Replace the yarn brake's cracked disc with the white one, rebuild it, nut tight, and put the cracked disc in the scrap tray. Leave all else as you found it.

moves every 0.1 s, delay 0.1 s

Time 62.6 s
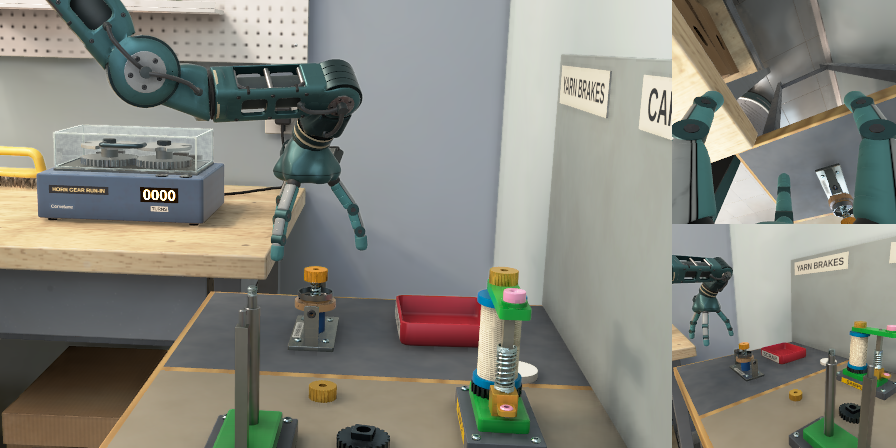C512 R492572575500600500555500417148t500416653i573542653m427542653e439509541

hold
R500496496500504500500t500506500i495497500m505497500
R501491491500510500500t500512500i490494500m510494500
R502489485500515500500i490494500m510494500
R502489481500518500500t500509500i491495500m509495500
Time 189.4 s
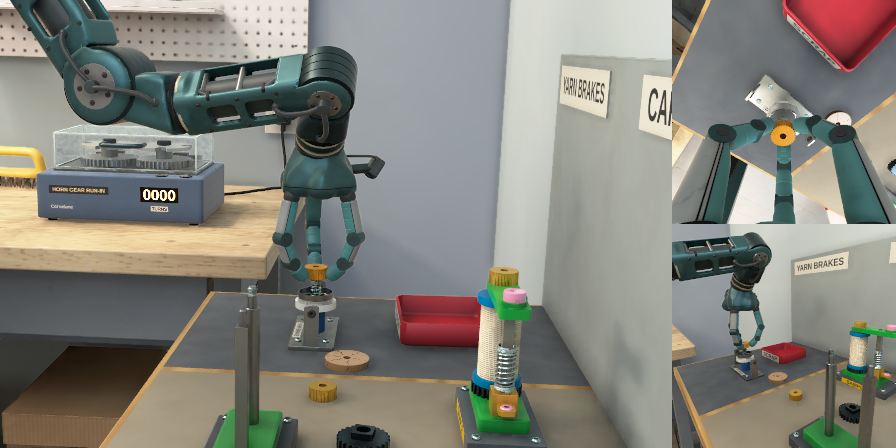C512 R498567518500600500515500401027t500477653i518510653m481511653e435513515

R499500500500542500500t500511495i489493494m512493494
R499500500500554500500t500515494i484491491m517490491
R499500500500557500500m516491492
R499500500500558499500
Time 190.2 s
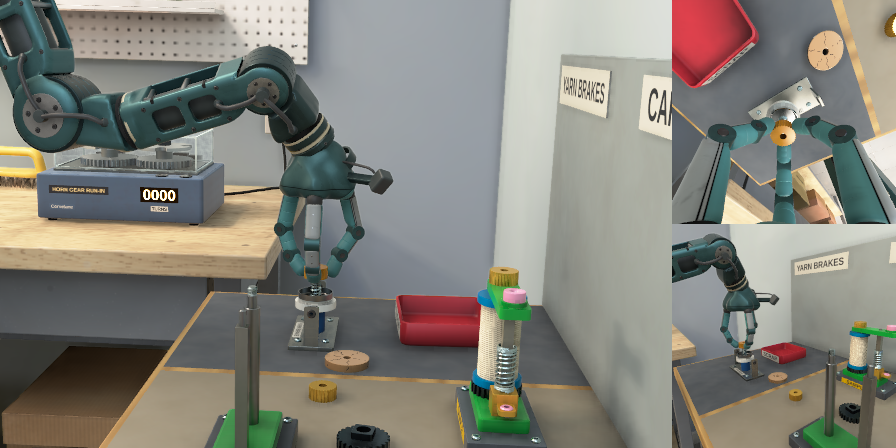C512 R497568518499600500404499474026t500478652i517510652m482511652e416522522

R501500500499515499500t500499500i502501500m498501500
R500500500500484499500t500498500i502501500m498501500
R500500500500459500500t500498500
R500500499500446500500
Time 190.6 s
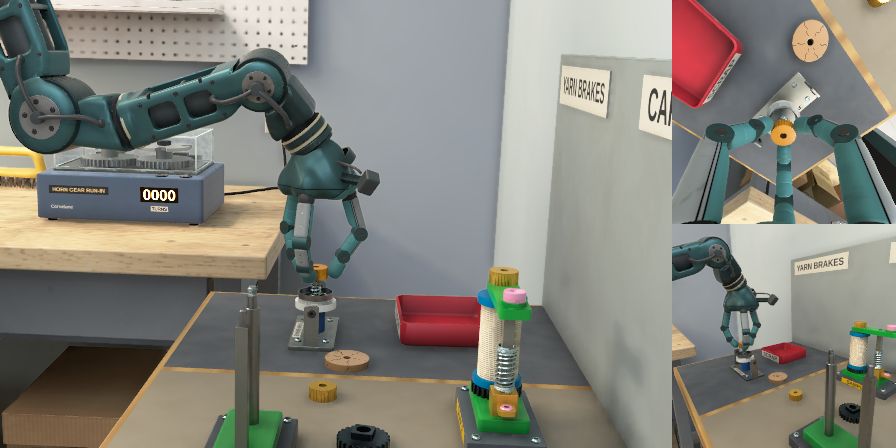C512 R497568518500600500408499462031t500475653i520511652m479512652e417522521

R501500499500442500500
R501500500501442500500t500499500i502501500
R501499500501442500500t500503500i499499500m501499500
R501499500500443500500t500505500i496498500m504498500
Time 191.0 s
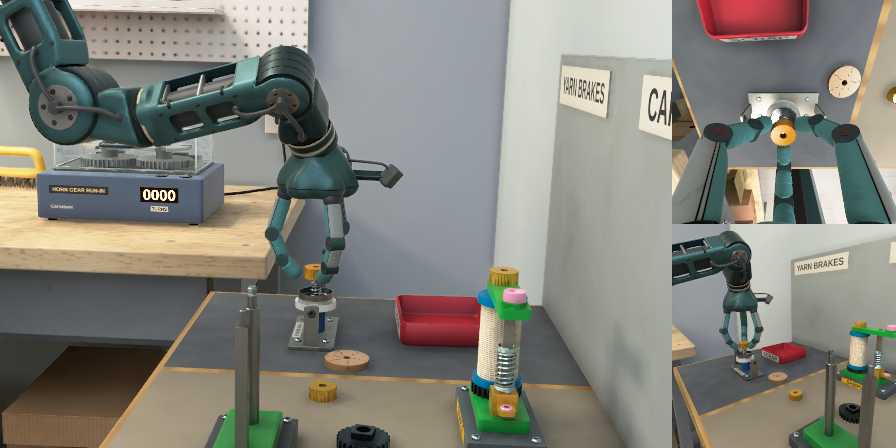C512 R497568518500600500464500407032t500475653i521512652m479512652e427518517

R501499500500445500500i496498500
R500500500501463500500t500501500i496498500m504498500
R500500500501488500500t500503499i498499499m502499499
R499500500500518500500t500508497i492495496m508495496
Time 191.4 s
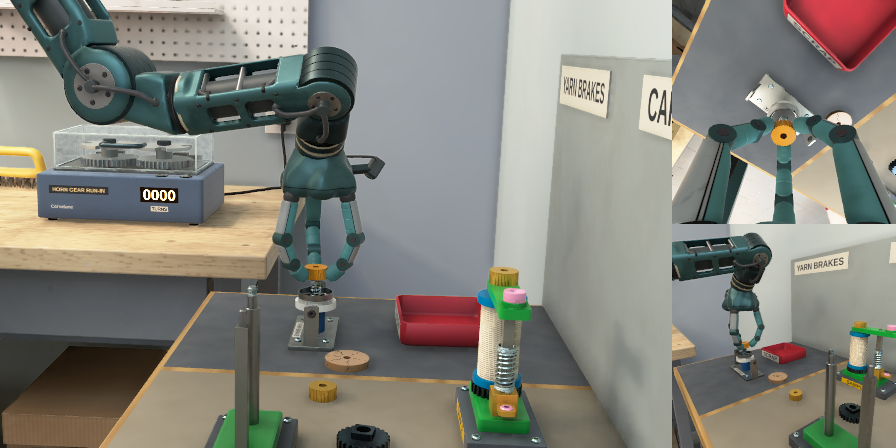C512 R498568518500600500515500401027t500477653i518511653m481511653e435512515

R499500500499542500500t500513494i486492492m514492492
R499500500500554500500t500514493i484491491m516491491
R499500500500557500500m515491492
R499499500500557500500t500513494i485491492
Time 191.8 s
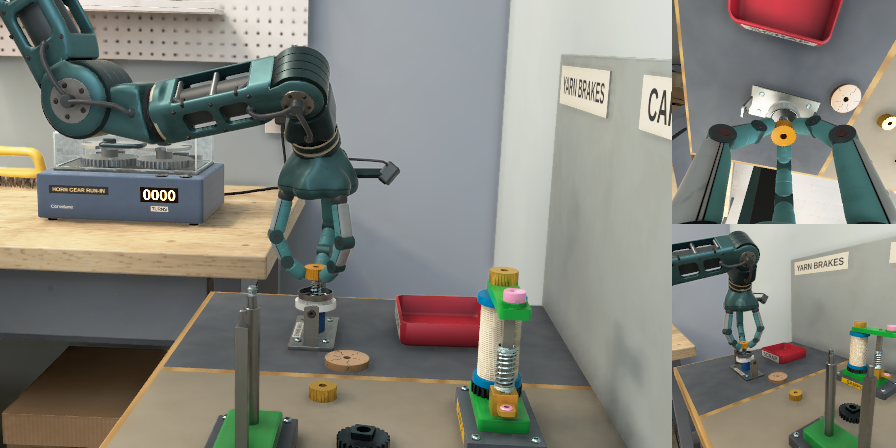C512 R497568518500600500451500413024t500479652i517510652m483510651e425519517

R500499500500558500500t500511496i488493494m512493494
R500499500500558499500t500504499i495497498m505497498
R500499500499555499500t500499500i501500500m499500500
R500499500499537499500t500499500i501501500
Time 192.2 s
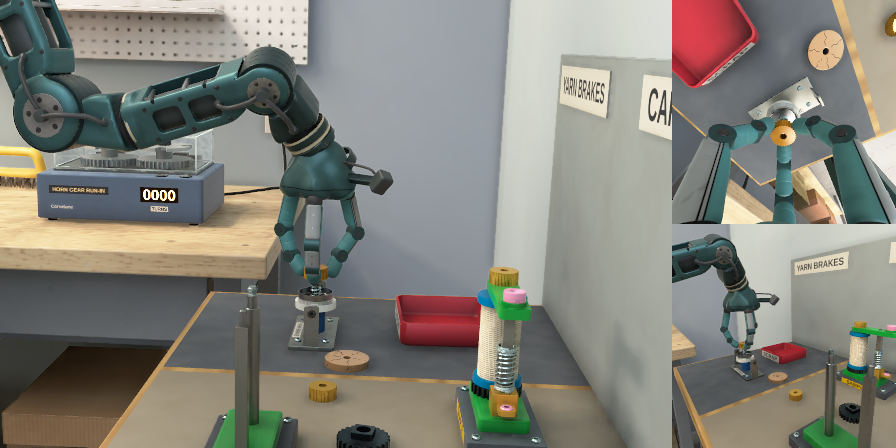C512 R497568518499600500403499474026t500478653i518510652m482511652e416522522

Rt500498500i502501500m499501500
R500500500500484500500i502501500m498501500
R500501500500459500500t500498499
R500500499500445500500
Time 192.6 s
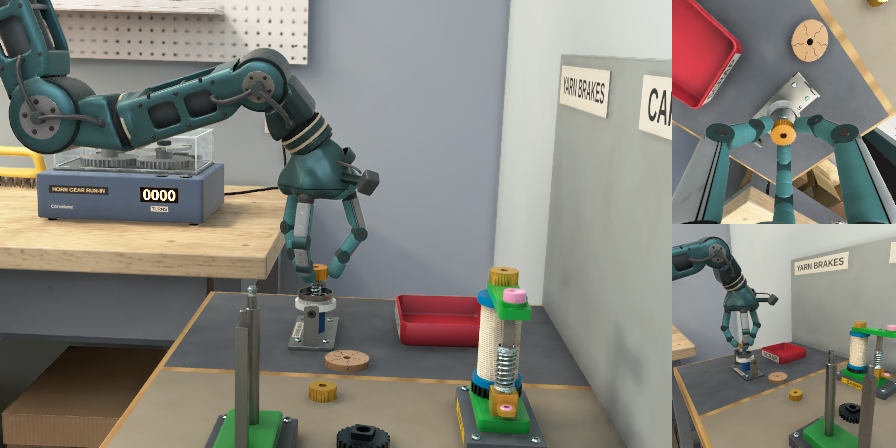C512 R497568518500600499407499462031t500476653i520512652m480512652e417522521

R501499500500442500500i501501500
R501499500501442500500
R501500500501443500500t500501500i499499500m501499500
R501500499501442500500t500503500i496498500m504498500
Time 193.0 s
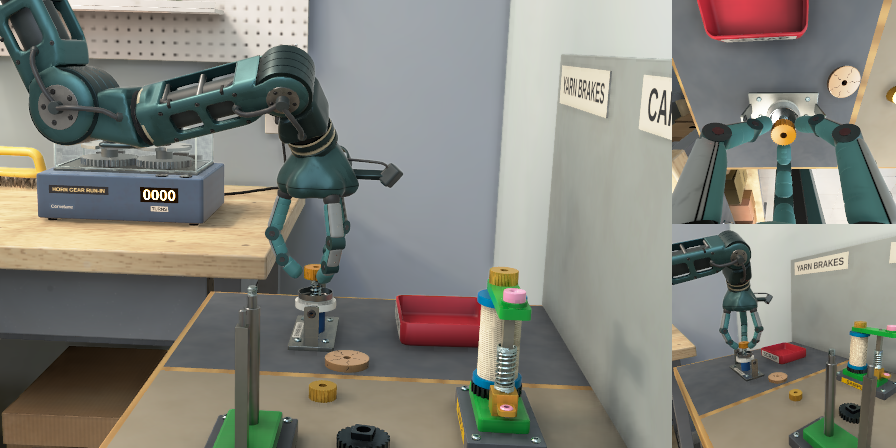C512 R497568518500600500464500407032t500475652i521512652m479512652e427518517

R501500500500445500500
R500499500500464500500t500503500i496498500m504498500
R500500501500488500500t500499500i499500500m501500500
R500500500500518500500t500504499i494496497m506497497
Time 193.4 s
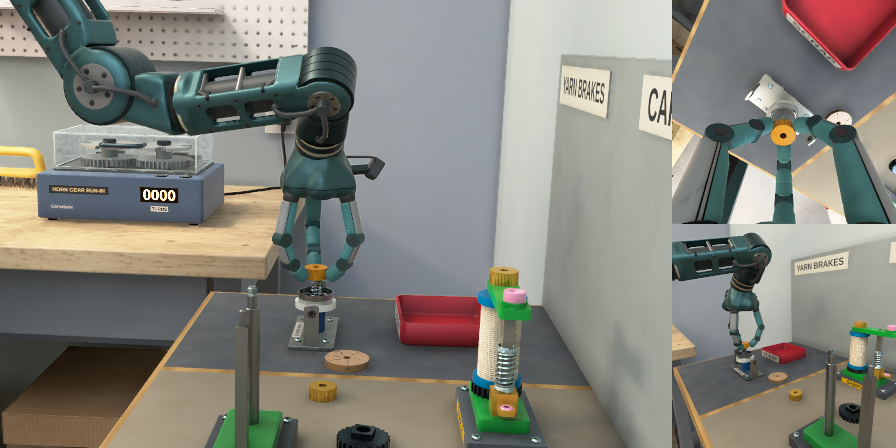C512 R498568518500600500515500401027t500477652i518511653m482511653e435513515

R499500500500541500500t500509497i488493494m512493494
R499500500500554500500
R499500500500557500500t500508496m512493494
R499500501500558500500t500510495i488493493m513492493
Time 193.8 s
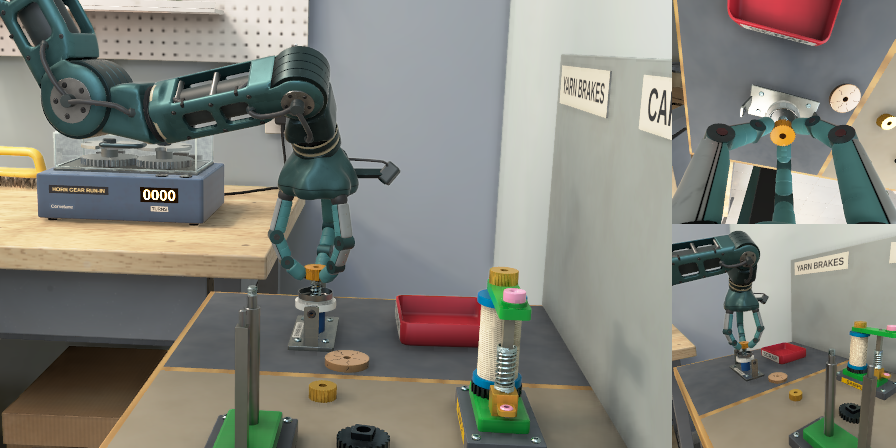C512 R497568518499600500451499413025t500478652i517510652m482510652e425519517

R500500501500557499500t500508496i489494494m511493494
R500500500500556499500t500503499i496498498m504498498
R500499500499554499500t500499500i501500500m499500500
R501499501499537499500t500499500i501501500m499501500
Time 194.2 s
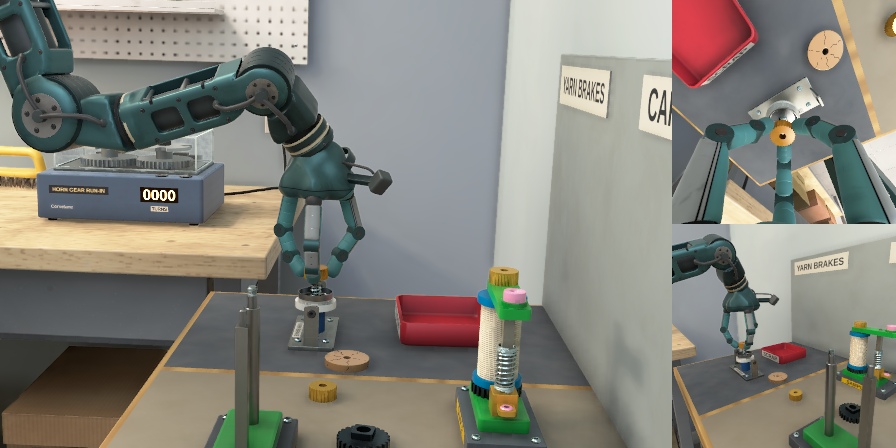C512 R497568518500600500403500474026t500477652i517510652m482511652e416523522

R501499501500516499500t500498500i502501500m499501500
Rt500497500i502501500m498501500
Rt500498501
R500501500500497501500
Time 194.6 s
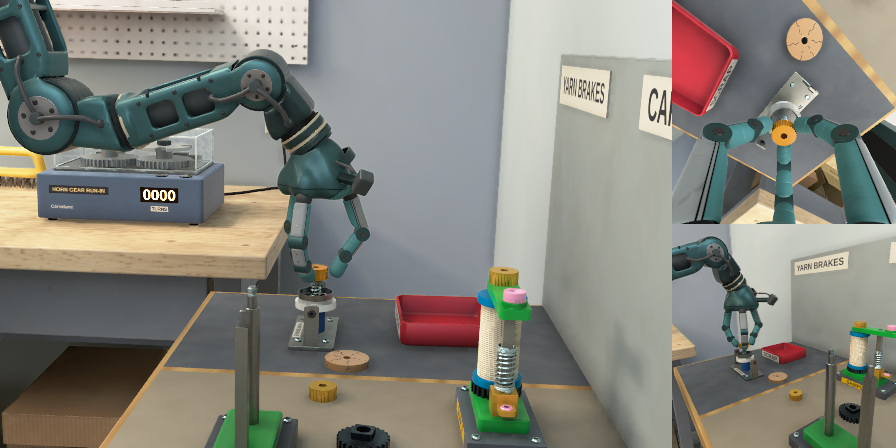C512 R498567518501600500401501488032t500474652i520511652m479512652e415523523

R499501500500480501500i502501500m499501500
R499500500500459500500
R500500499500446500500i502501500m499501500
R501500499500443500500
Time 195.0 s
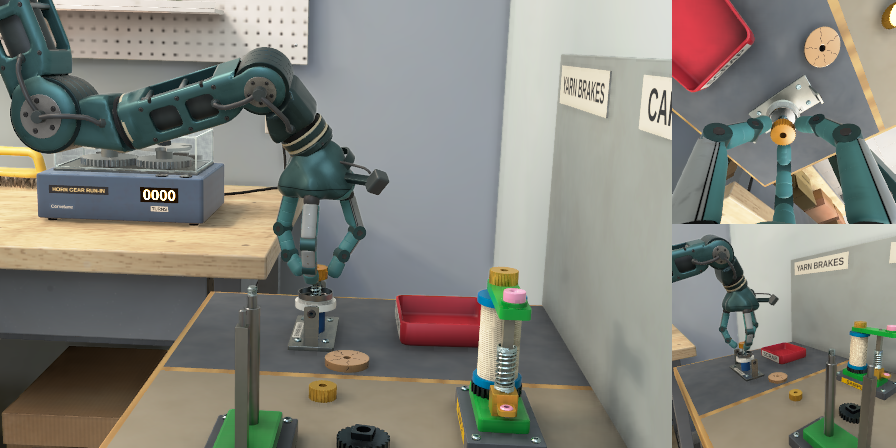C512 R497568518500600500417499444034t500475653i521512652m478512652e419521520

R501500499500443500500
R501499500501443500500t500503500i499499500m502499500
R501499500501442500500t500505500i496498500m504498500
R501499500500445500500t500505500
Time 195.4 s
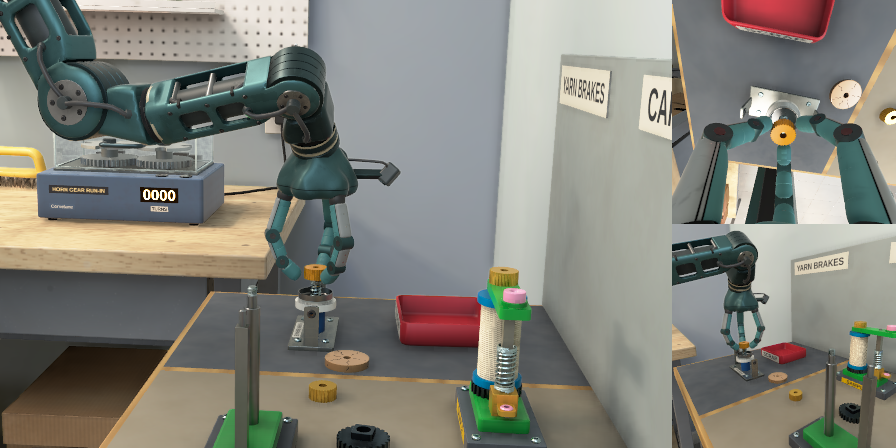C512 R497568518500600500484500401031t500477653i521512652m479512652e430516516

R500500500500464500500t500501500i496498500m504498500
R500500500500488500500i496498500m504497500
R500500500500518500500t500502499i499500500m501499499
R499500500500541500500t500508497i494497497m506496497
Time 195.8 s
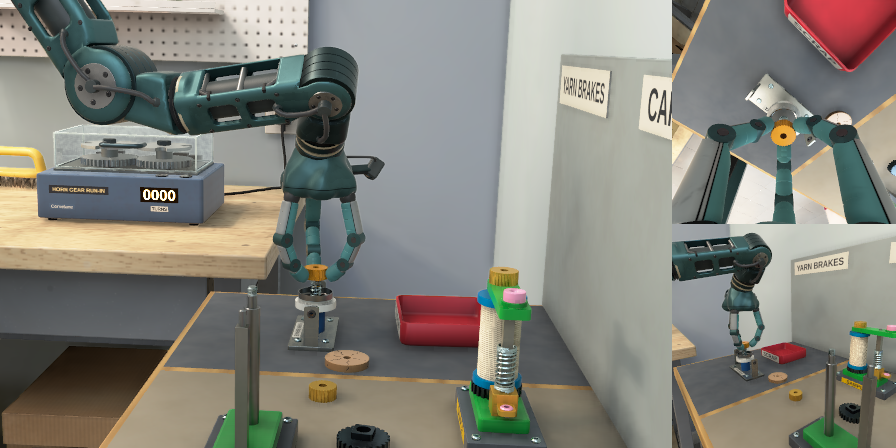C512 R498568518500600500506500400027t500477653i518511653m481511653e434513515

R499501500500554500500t500512496i490494495m512493494
R499500500500557500500t500512495i488493494m512493494
R499500500500557500500t500512495i487492494m513492493
R500500500500557499500t500510496i489494495m511493495
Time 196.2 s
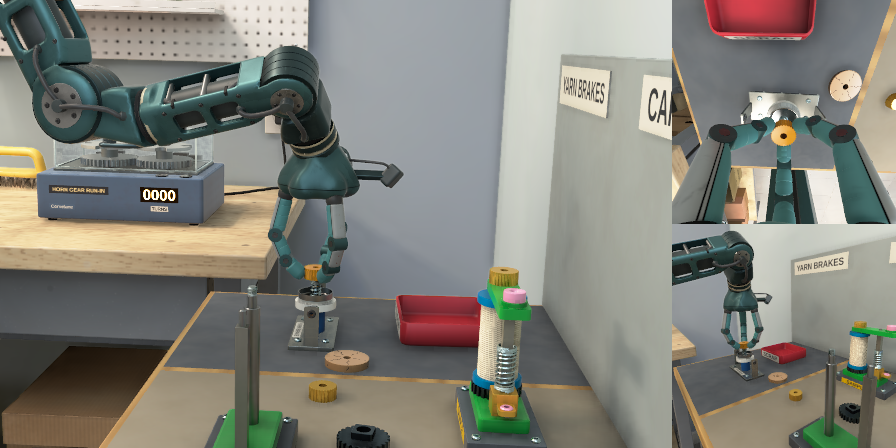C512 R497568518499600500435499424025t500479653i518510652m482510652e422520518

R499500500500558499500t500504498i496498498m504497498
R500500500499555499500t500499500i501500500m499500500
R500500500499537500500t500499500i501501500m499501500
R500500500499514500500t500498500i502501500m498501500
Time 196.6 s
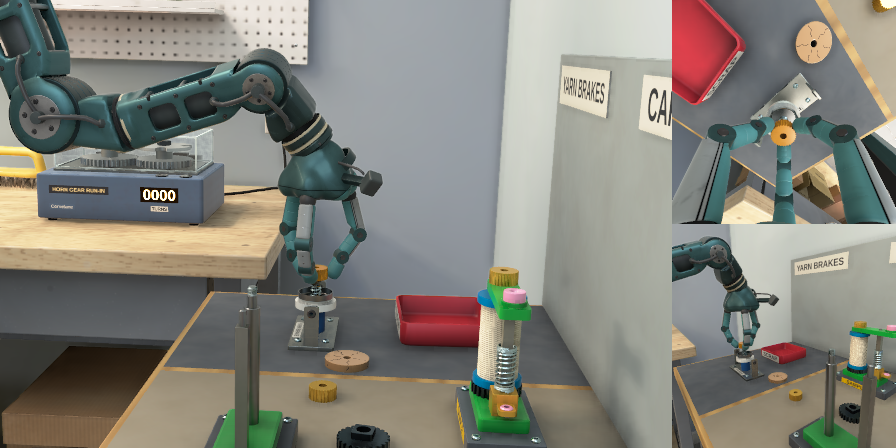C512 R497568518500600500401500485028t500477653i519511652m481511653e416523523

R500500500500484500500t500498500i502501500m498501500
R500500500500459500500t500497500i503502500m497502500
R500500499500445500500m498501500
R501500499501442500500
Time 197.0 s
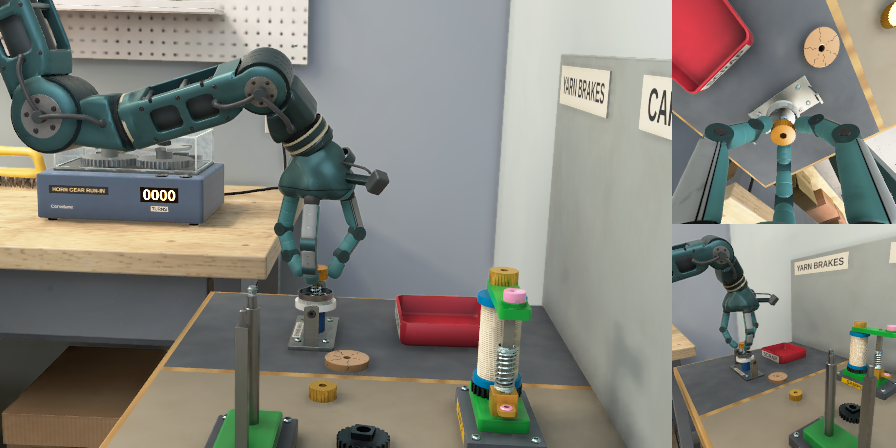C512 R497568518500600499417499444034t500475653i521512652m478512653e419521520

R501500500501443500500
R501499500501442500500t500503500i499499501m502499500
R501499500500442500500t500506500i496498501m504497500
R501499500500445500500i496498500
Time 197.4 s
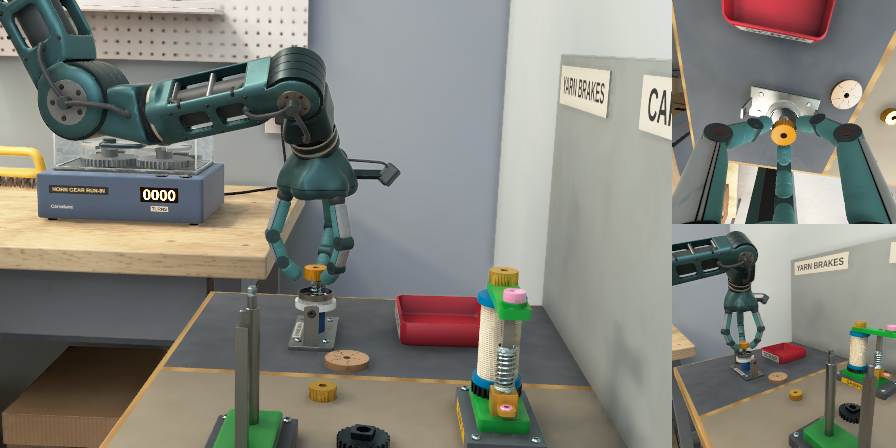C512 R497568518500600500484500401031t500476653i521512653m480512653e430516516

R500500500501464500500i495497500m505497500
R500500500501488500500t500500499i494497499m500500499
R500500499500518500500t500506497i494497497m506497497
R499500499499542500500t500511495i489494494m512493494
